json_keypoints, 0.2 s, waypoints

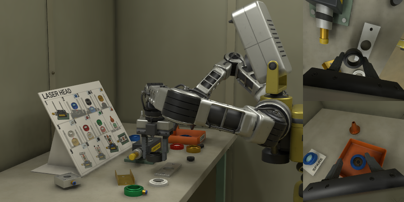R 430 -269 63, 40 -58 -71, -82 -57 0, 68. L 403 183 57, 0 -1 -100, -100 1 0, 55. Base. Camera -50 1498 441, 33 -93 -14, -94 -33 0
{"right": {"points": [382.0, -199.5, 147.2, 466.5, -244.2, 62.4, 394.4, -294.5, 62.6]}, "left": {"points": [402.3, 183.8, 177.4, 365.3, 183.5, 57.3, 440.4, 182.7, 57.6]}, "base": [0.0, 0.0, 0.000]}

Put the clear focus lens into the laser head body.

{"right": {"points": [401.8, -195.7, 158.2, 493.1, -224.2, 73.4, 431.3, -286.8, 73.6]}, "left": {"points": [402.4, 183.8, 177.7, 370.4, 183.5, 57.5, 435.5, 182.7, 57.8]}, "base": [0.0, 0.0, 0.001]}
